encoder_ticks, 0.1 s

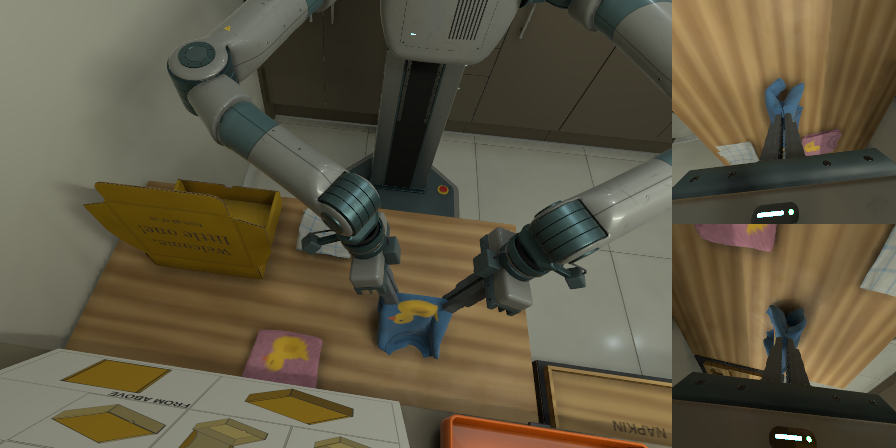R joints 86 29 -91 87 -88 66 -35, 699 -64 147, 11 35 -93, -99 0 -11, 7. L joints 91 27 -100 85 -81 60 -36, 700 48 146, 9 -36 -93, 99 0 10, 5. Torso joints 703. Base. Camera 979 -135 835, -52 -6 -85, -13 99 1
3025,2382,1017,3037,1052,2800,1652,7,3086,2355,916,3019,1124,2735,1643,5,703,0,0,2048

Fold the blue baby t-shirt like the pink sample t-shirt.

3017,2408,1003,3114,991,2766,1704,8,3086,2380,896,3099,1055,2691,1710,3,703,0,0,2048
